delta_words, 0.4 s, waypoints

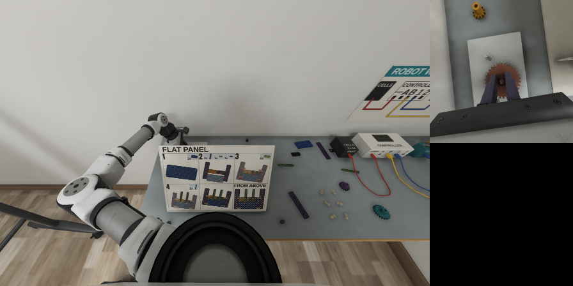R -147 635 504, 43 90 4, 9 0 -100, 17. Base. Camera 685, 0 76 65, 100 0 0

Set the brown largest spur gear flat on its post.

R down 4 open 15 B500500500
